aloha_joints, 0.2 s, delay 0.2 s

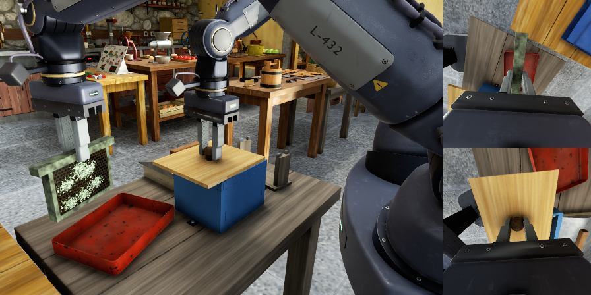R joints -19 45 15 93 -33 58 -18, 452 -1 207, 0 0 -100, 94 -33 0, 27. L joints -2 52 8 56 -27 77 -77, 623 187 246, 0 0 -100, 100 -2 0, 19. Torso joints 550. Base. Camera 213 568 452, 33 -87 -36, -93 -36 2
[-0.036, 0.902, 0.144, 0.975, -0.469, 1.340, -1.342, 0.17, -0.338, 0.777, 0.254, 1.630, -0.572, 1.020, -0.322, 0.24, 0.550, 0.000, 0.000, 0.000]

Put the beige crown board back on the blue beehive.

[-0.036, 0.902, 0.144, 0.976, -0.470, 1.340, -1.342, 0.00, -0.147, 0.667, 0.227, 1.714, -0.583, 0.978, -0.513, 0.00, 0.550, 0.000, 0.000, 0.000]
